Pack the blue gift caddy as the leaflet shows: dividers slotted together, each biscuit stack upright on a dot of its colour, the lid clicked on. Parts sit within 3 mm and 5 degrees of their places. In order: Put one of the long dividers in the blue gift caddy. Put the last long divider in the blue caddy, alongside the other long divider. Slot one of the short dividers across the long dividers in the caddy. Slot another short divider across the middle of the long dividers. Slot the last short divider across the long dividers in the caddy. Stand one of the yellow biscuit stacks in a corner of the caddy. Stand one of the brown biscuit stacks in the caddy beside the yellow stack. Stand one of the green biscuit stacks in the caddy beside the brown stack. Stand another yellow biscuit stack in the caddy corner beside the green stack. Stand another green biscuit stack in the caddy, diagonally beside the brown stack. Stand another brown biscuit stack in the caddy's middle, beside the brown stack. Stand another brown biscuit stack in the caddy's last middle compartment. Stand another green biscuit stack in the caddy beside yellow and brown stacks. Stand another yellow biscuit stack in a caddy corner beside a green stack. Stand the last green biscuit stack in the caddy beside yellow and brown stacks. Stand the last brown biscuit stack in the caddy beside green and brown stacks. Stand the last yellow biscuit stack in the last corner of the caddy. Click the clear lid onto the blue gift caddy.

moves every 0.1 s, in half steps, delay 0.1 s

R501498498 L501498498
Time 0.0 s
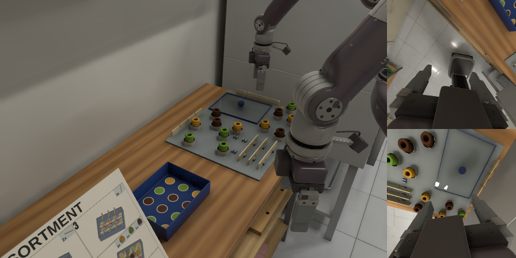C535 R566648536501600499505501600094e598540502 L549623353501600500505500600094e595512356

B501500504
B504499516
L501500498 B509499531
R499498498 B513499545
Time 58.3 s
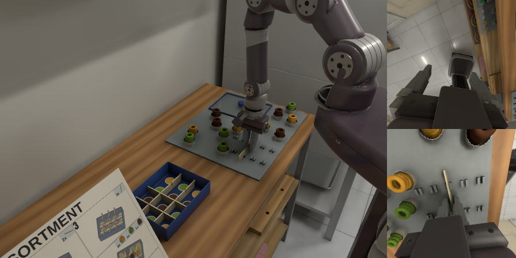C535 R551680476500600500583500445008e550553478 L553623290501600500459500591094e592513314

hold
hold
hold
R503478500
R503454500
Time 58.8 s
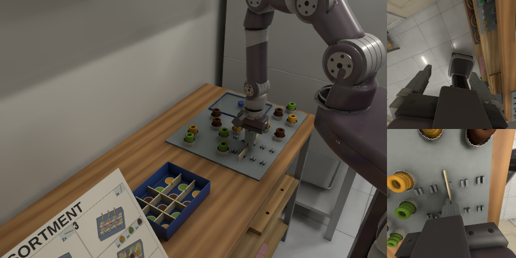C535 R551680476500600500583500445002e550552477 L553623290501600500459500591094e592513314

R501434499
R500428497500498500500
R489440488500488500500
R475458476500478500500
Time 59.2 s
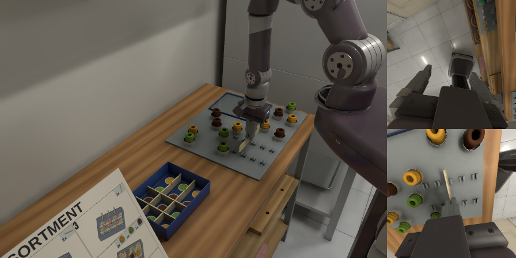C535 R551666476499600501584501446002e553539472 L553623290501600500459500591094e592513314

R460474466500470500500
R452486457499466499500
R448494453500462500500
R448496453500462500500e472502444 Le500498500
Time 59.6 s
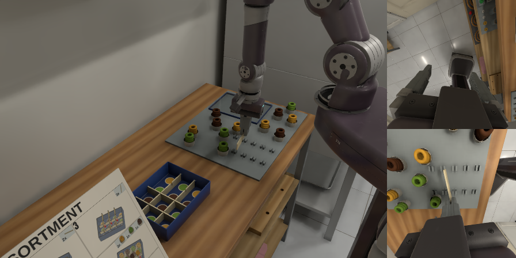C535 R543662470500600500593500463002e548535465 L553623290501600500459500591094e592513314

R446498454500462500500e482506440 Le500498500
R448498453500462500500e477504445
R448498450500460500500e466504452
R447500451499460501500e466506455
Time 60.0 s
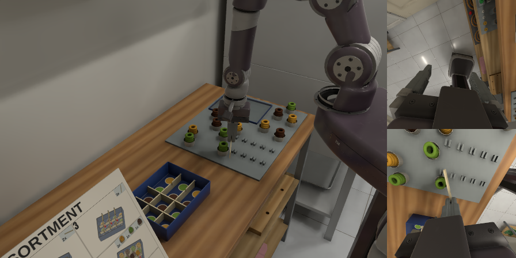C535 R530661459500600501600500493002e541536451 L553623290501600500459500591094e592513314

R445500453499462501500e469506458
R447500451499462501500e475508458 Le500498500
R447498451499462501500
R447498451499462501500
